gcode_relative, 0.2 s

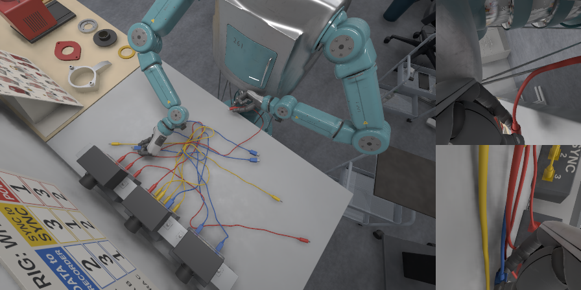R 603 -155 13, 45 -70 -55, 84 55 0, 1, tips 11 33 124, 17 56 126, 7 43 71. L 220 31 43, 66 -52 -55, 62 78 0, 1, tips 15 -36 124, 17 -59 125, 6 -45 63. Base. Camera 658 249 809, -31 -20 -93, -62 78 4

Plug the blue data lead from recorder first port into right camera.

T1 G91 G1 X0.0 Y0.0 Z0.0 A0.0 B0.0 C0.0 S0.0
T1 M100 (index) 0.4 -1.0 -0.8
T1 M100 (middle) 0.0 0.0 -1.2
T2 G91 G1 X0.0 Y0.0 Z0.0 A0.0 B0.0 C0.0 S0.0
